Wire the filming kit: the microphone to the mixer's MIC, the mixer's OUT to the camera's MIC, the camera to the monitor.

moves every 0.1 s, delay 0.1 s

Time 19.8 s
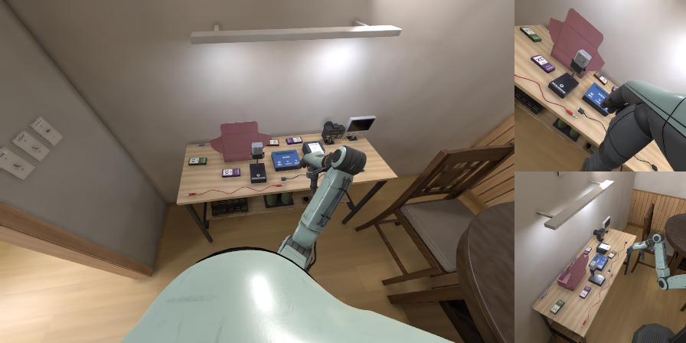C550 R551646364500600500480500598115t519487648i527625649m505626650r484626645e529651288

hold
R500497500
R500490500e500491500
R500482500e500482500
R500476500e500478501
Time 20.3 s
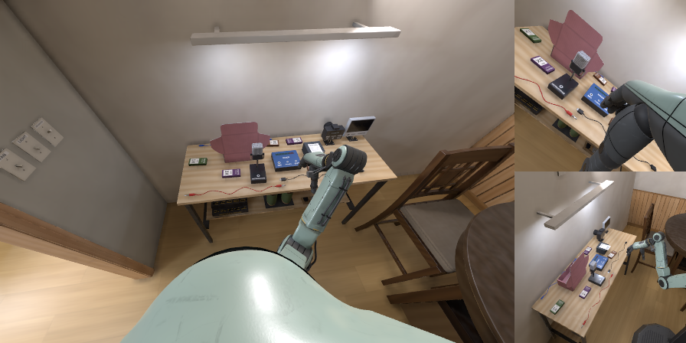C550 R551645364500600500480500598115t519487648i527625649m505626650r484626645e529652288

R499476499e501478502
R499478500e500479501
R500481500e500480500
R500485500e498482498
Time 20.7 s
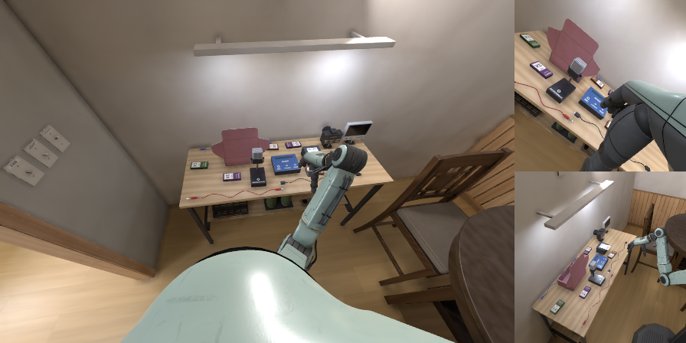C550 R551644364500600500480500598115t519487648i527625649m505626650r484626645e529652289

R500492500e498489497
hold
hold
hold
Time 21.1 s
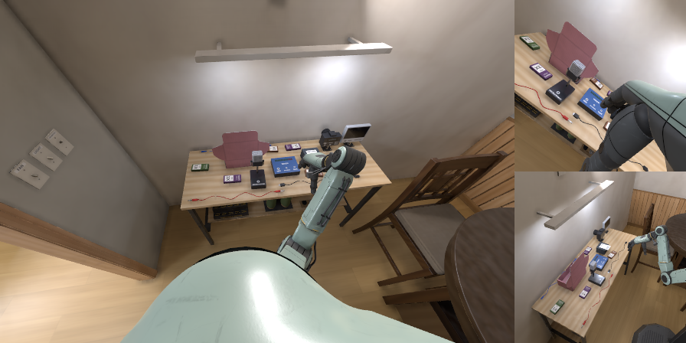C550 R551646364500600500480500598115t519487648i527625649m505626650r484626645e529651288

hold
hold
B505500500
B515500500
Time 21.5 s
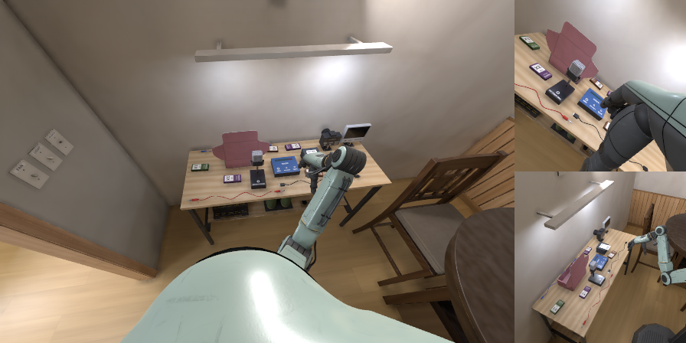C550 R551646364500600500480500598115t519487648i527625649m505626650r484626645e529651288

B527500500
B538500500
B547500500
B552500500
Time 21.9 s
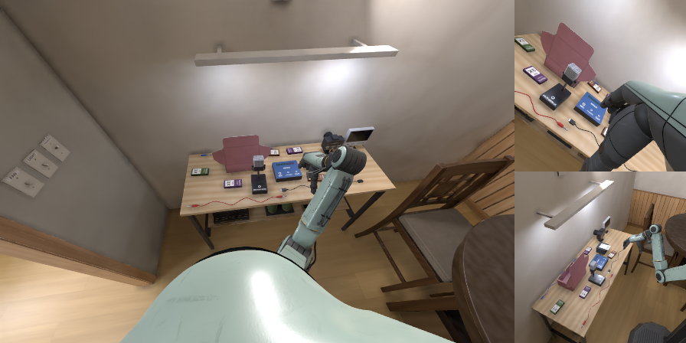C550 R551646364500600500480500598115t519487648i527625649m505626650r484626645e529652286

B555500500
B556500499
B554500499
B549500500
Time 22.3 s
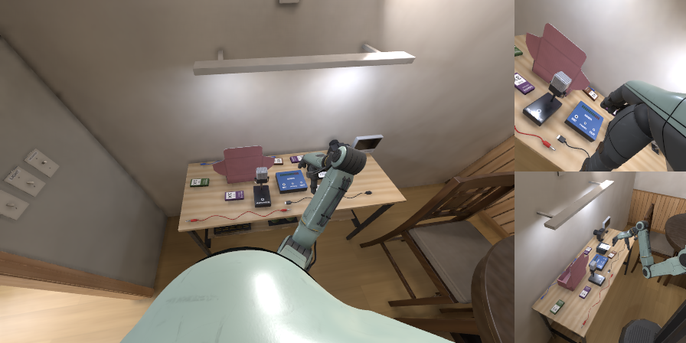C550 R551646364500600500480500598115t519487648i527625649m505626650r484626645e529651285

B542500500
B533500500
B523500500
B511500500
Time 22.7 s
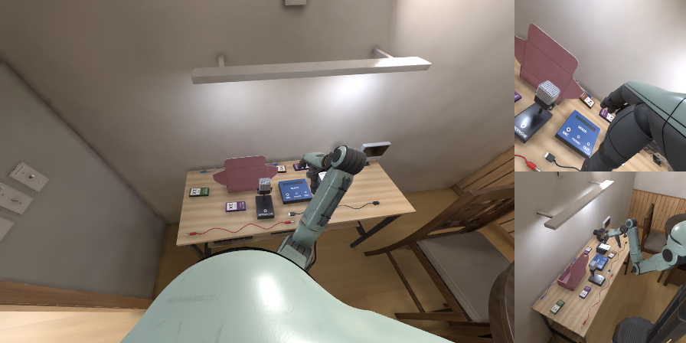C551 R551646364500600499480501598115t519487648i527625649m505626650r484626645e529651286

hold
hold
B500500500
Ri498500500m500489500r500496501
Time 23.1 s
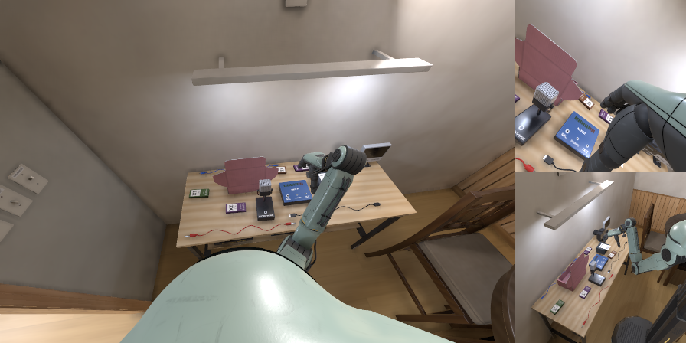C550 R551646364500600500480500598115t519487648i527625649m505626650r484626645e529651289

Ri496500500m500459491r500473498
Ri494500499m501435465r501433476
Ri494500499m503443447r502430446
Rm501470456r503457440
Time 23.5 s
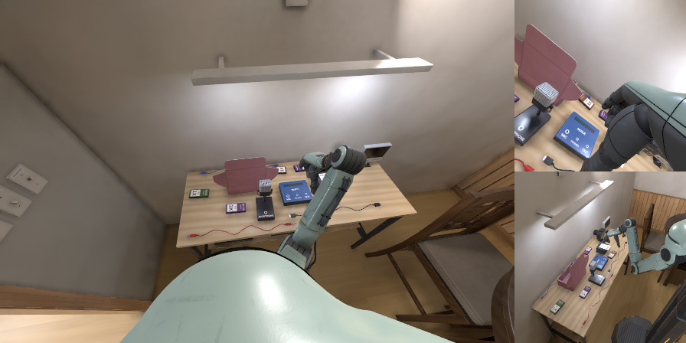C550 R551646364500600500480500598091t519487648i523624649m507569628r484574634e529651288

Rm501492479r502488459
Rm501497492r501501486
Rm500500494r500500495
Rt500501500i500496501
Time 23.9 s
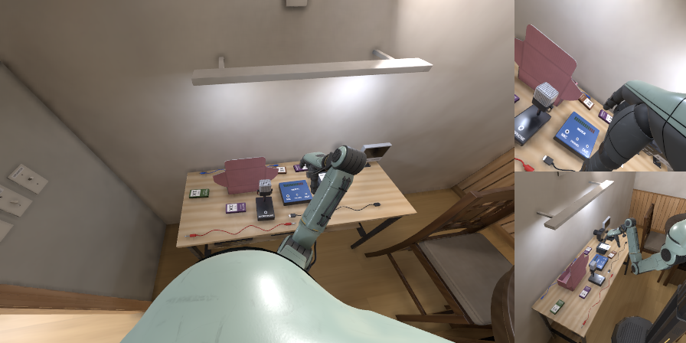C550 R551646364500600500480500598082t519487647i519625648m508552594r487549581e529651288

R500502499500502500500t500504501i500489502
R499505498501506501500t500507501i500487502
R497511497502511501500t500509501i500487501
R496517496503517502500t500510500i500489500
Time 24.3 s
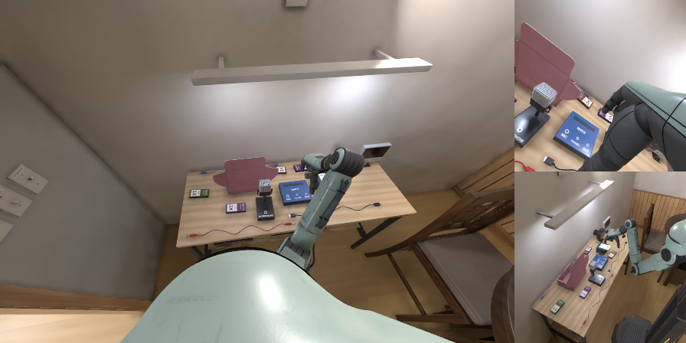C550 R551647364499600501486499599071t520493649i519613650m507553590r486548580e527652287

R495522495504522503500t500510500i500489498
R495526493504525503500t500511500i500490492
R494528492505527503500t500510500i501490487
R494528492505528503500t500510495i502491483
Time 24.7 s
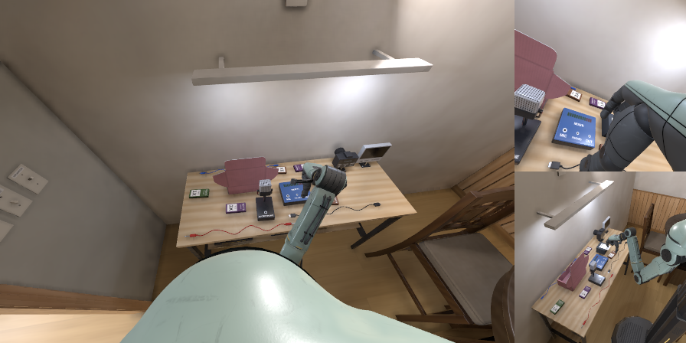C550 R549658361496600507521494598050t520506649i520597645m507553590r486548580e518660276

R494528492505528503500t500511487i502491488
R494529493505527503500t501510484i502491494
R494529493505527502500t502509485i501495499
R494529492505527502500t502509491i501496500
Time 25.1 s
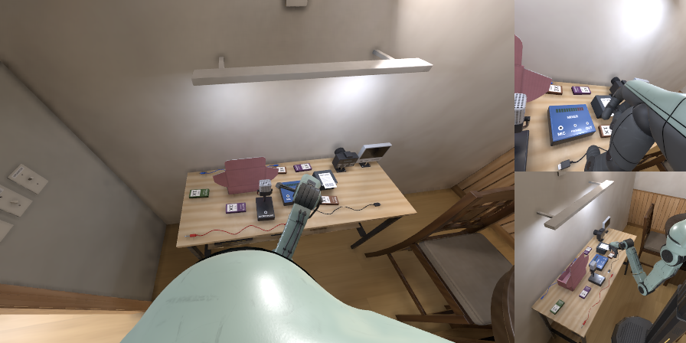C550 R547670359495599517559489580030t521520635i522585631m507553590r486548580e505666260

R494528492505525503500t501509496i500496500
R494526493505524503500t499501502i500496499m500500499
R494525493505523502500t499495502i500499500
R494525493505523502500t500497499i500499500
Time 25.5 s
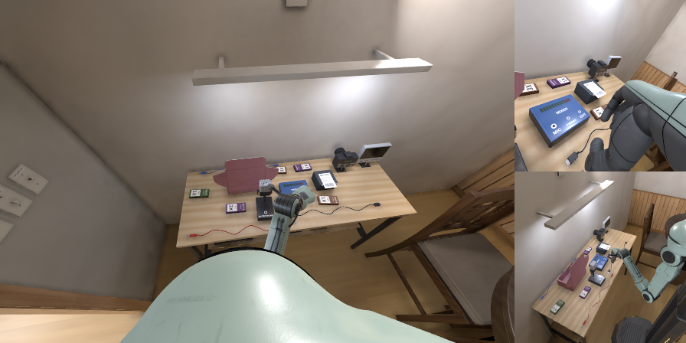C550 R544682356499597525585487551021t522527630i523581630m508553589r486548580e498667249

R494524493505523503500t501503498
R494524494505522503500t501503498m500500501
R494525493506522502500t501504499
R494526493506522502500t500504499i500496499m501500500
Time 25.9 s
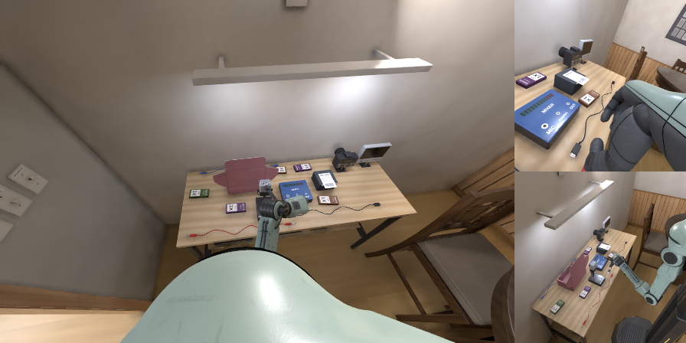C550 R542692353506595532598488519020t522527629i523581630m508552589r486548580e497667244

R494526493506523502500t501512496i502488495m500500497r500500497
R493526493506524502500t500501500i500501500m501500500r500500501
R493527493506524502500t500499501m500500501r500500501
R493527493506524502500
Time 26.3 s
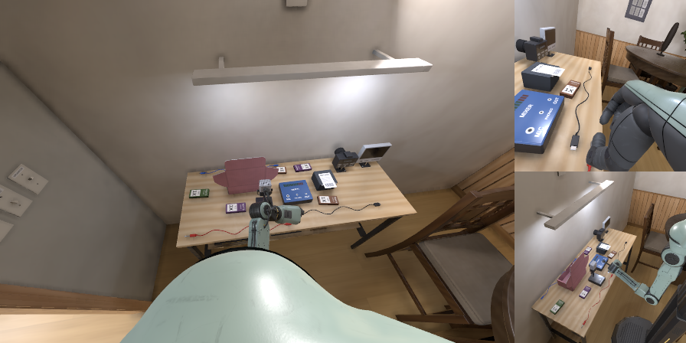C550 R540704350516591537598490482011t523534627i524576629m508552588r486548579e497667244

R493527494506525502500
R492528494506526501500
R491529496505527501500
R491529497505527501500
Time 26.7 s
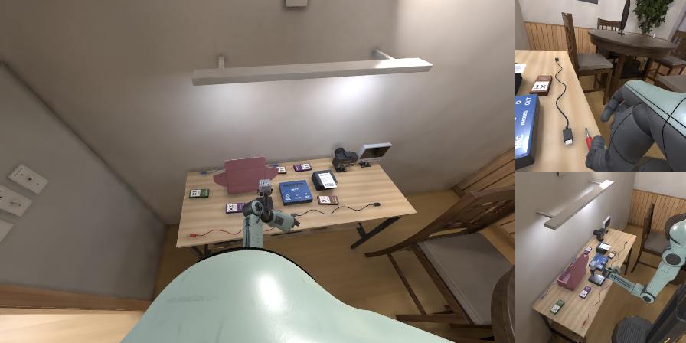C550 R537716347529588538584495446016t522531628i523581630m508552590r486548580e496667251

R493526500504525501500
R494522501502523502500
R495515502501518502500
R496510502500511501500
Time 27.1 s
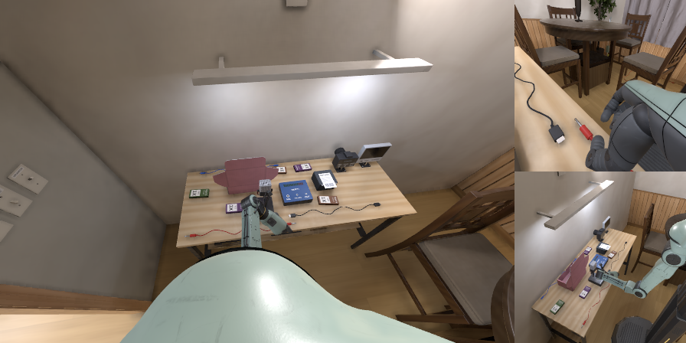C550 R534727346541586530559500419016t522531628i523581630m508552590r486548580e495665266

R498505502499505501500
hold
hold
R505503500500500501500
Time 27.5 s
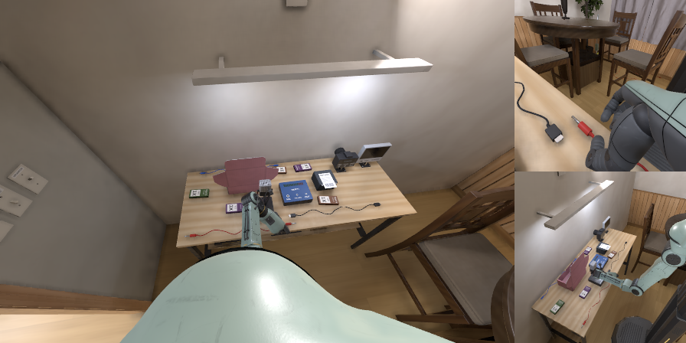C550 R534729347542587526553500415016t522531628i523581630m508552590r486548580e495663272

R511507502500501501500
R516512504499501502500
R518515505499500503500
R513514503
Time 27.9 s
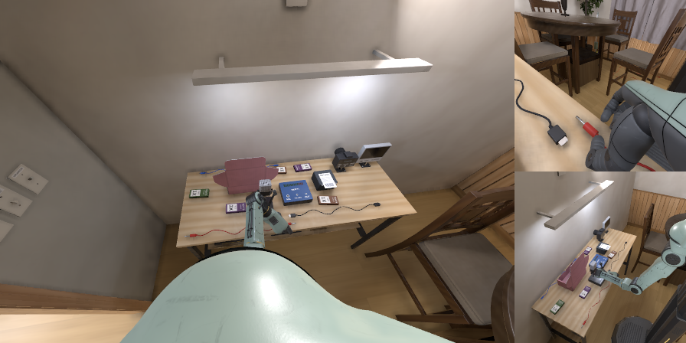C550 R539733348541588525552500415016t522531628i523581630m508552590r486548580e496662275

R506511501500500500500
R501505500
hold
R499500500
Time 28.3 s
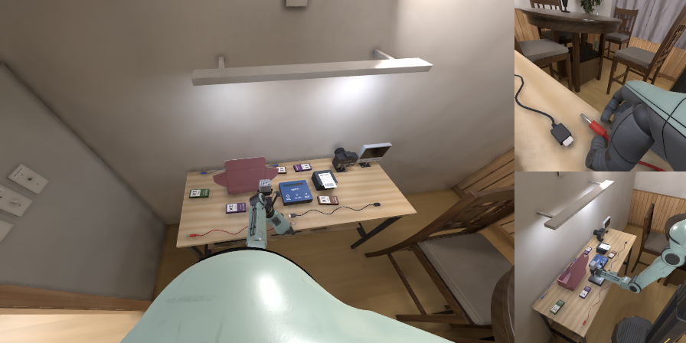C550 R541737348540588525552500415016t522531628i523581630m508552590r486548580e497662277

hold
hold
hold
R500501501t500503500i500497500
R500502501t500505500i501495500
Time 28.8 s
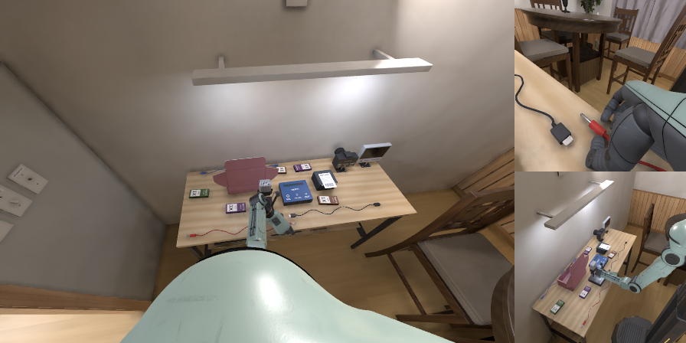C550 R541737348540588525552500415016t522531628i523581630m508552590r486548580e497662277

R500502501
R500502501i501495500
Ri500495500
Rt499501500
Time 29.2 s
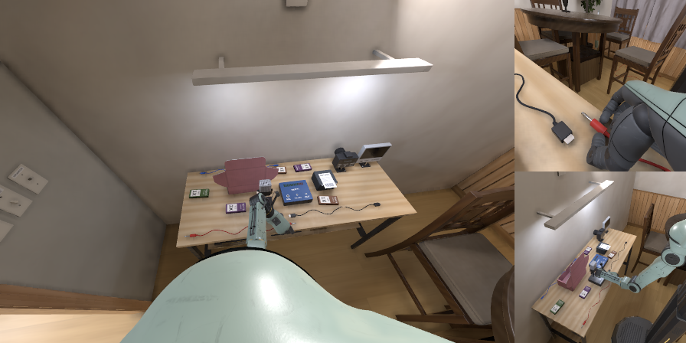C550 R541737349540588525552500415009t523536628i524576630m508552590r486548580e497661278

Rt499502500i500495500
Rt500503500i501495500
Rt500499500i500500501
Rt500503499i500498498m500500499r500500499
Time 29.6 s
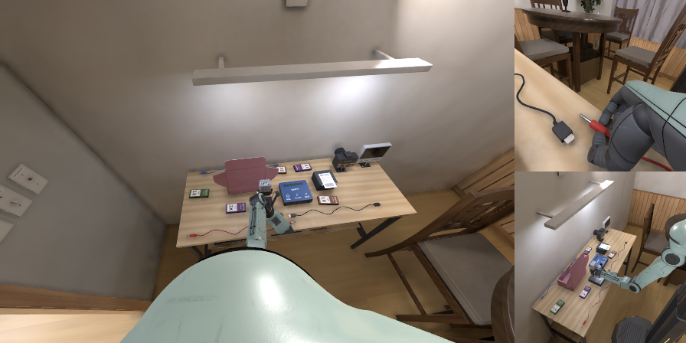C550 R541737349540588525552501415005t522537628i524570631m508552590r486548580e497661278

Rt501507497i501495496m500499496r500500496
Rt501510496i502492495
Rt500506498i501494498m500500496r500500496
Rt500503500i500496499m500500496r500500497
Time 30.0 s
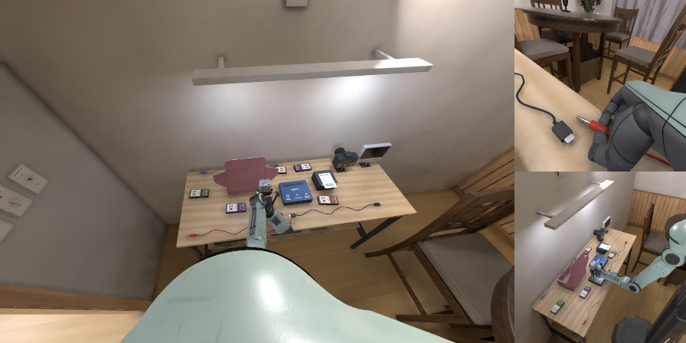C550 R541738349540588525552500415001t523540627i525569629m508552586r486548576e497661278

Rt500502501i500497500m500500496r500500497
Rt501503500i501496499m500500496r500501497
R500500500t501505498i501494497m500500496r500501497
R500494500t501506498m500500496r500501497
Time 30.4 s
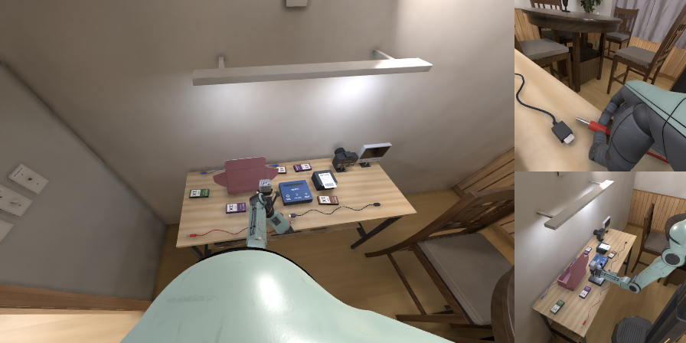C550 R541737349540588525552500415002t522540628i525569630m508552582r486549573e497661278

R501486500500499500500t501505498m500500497r500501497
R505482499500493501500t501502499i501497498m500501497r500501497
R510482498500486501500r500501498
R513482497499479499500t501503499m500502499r500502498
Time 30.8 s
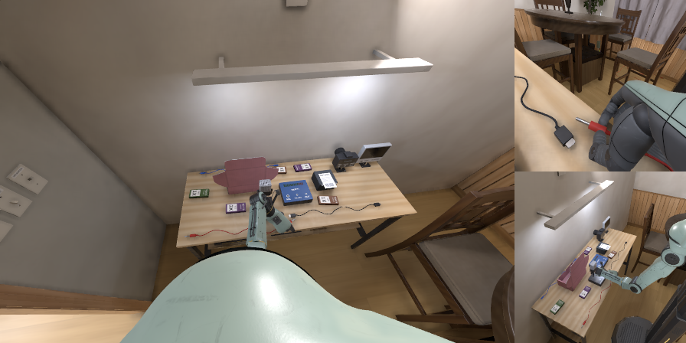C550 R542733349538589526556501417002t522540628i524569630m508552577r486550569e498663274

R513481499498474497500t501505498i501496498r500501499
R511483503496473495500t501506498i501495498
R510484506494473493500t501507497i501494497
R508486509493473492500t501507497i501493496
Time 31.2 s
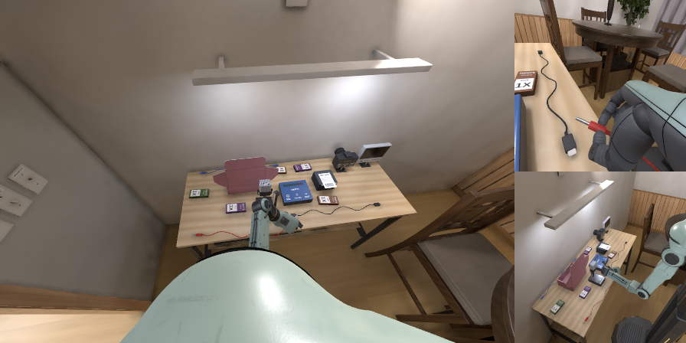C550 R547725349529589535581496442003t523540628i525569630m508554576r486552567e498666259

R506486510493474491500t501508497i501492496
R505487511493474491500
R504488512492474490500t502509497i501491496
R503487513492475489500t502510497
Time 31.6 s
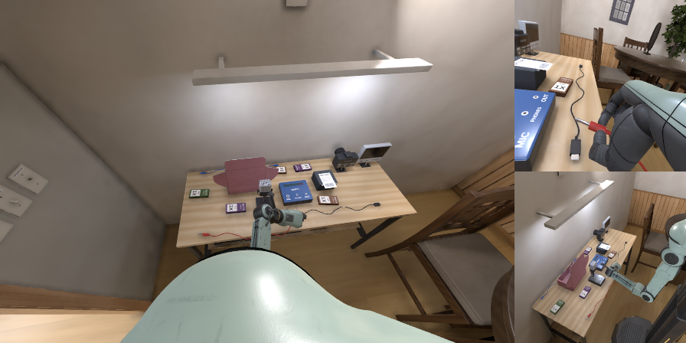C550 R550719353526590535596481480002t522540627i525568630m508554576r486552567e497667250

R502488514492476489500
R502489515492476489500
R502489515492475489500
R501489515491475489500
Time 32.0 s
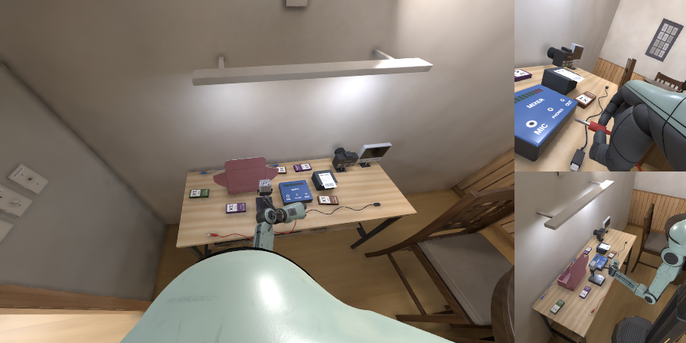C550 R551713359528590533592465519001t522541628i524568630m508554576r486552567e497667246

R501489515492476488500
R500490514493477488500
R500491513493478488500
R500491512493480489500
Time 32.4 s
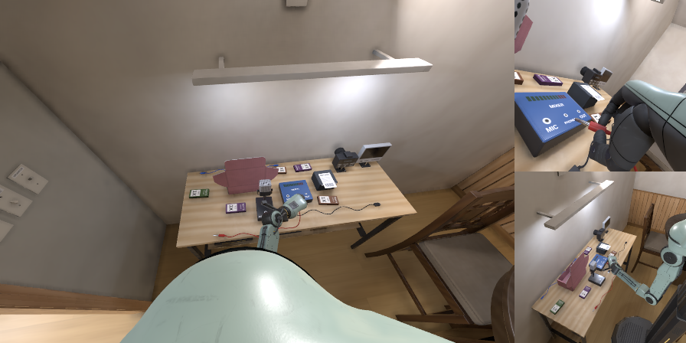C550 R551708366532589532571455555001t522541628i524568630m508554576r486552567e497667243

R499492511494481489500
R499493511495482490500
R499494509495484490500
R498494509496485490500
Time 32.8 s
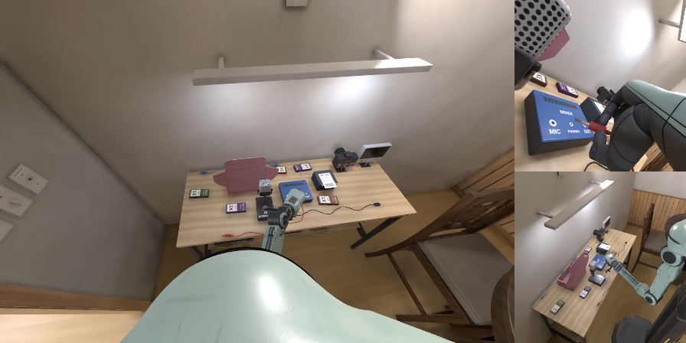C550 R551705371537587533543452576001t522541628i524568630m508554576r486552567e497667244

R498495508496485491500
R499495508497486491500
R499495508497487491500
R499495507497488491500
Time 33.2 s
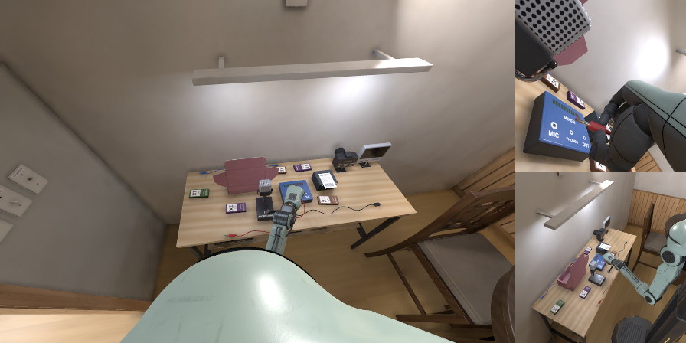C550 R551702375542583537518452586001t522541628i524568630m508554576r486552567e497667245

R499495507497488491500
R498496507497488491500
R498496507498488491500
R498497506498488491500
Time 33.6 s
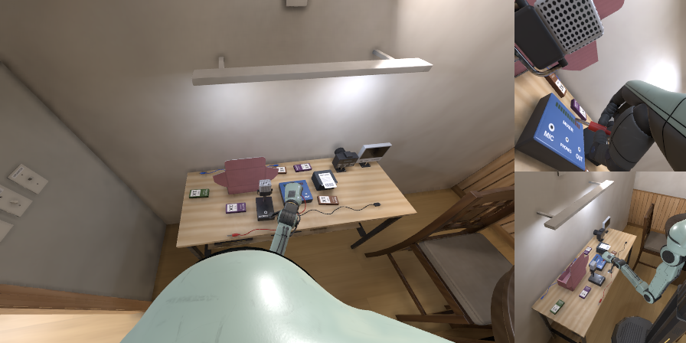C550 R550700378546578542496455589001t522541628i524568630m508554576r486552567e498667247

R498497506497488491500
R498497506498487490500
R499497506498487490500
R499497507498486490500
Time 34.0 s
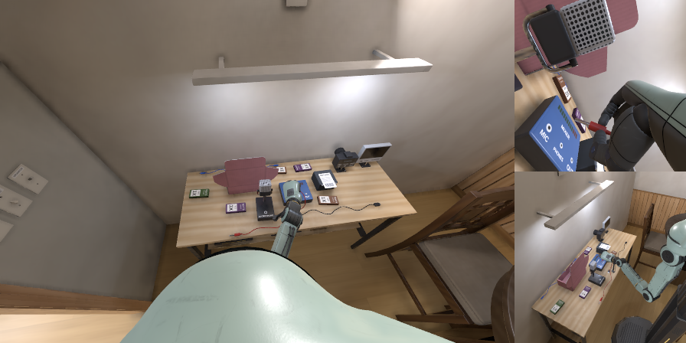C550 R549698381549573548473460588001t522541628i524568630m508554576r486552567e499667249

R498497507498485490500
R498497507499485489500
R498497508500484488500
R498497508500482487500
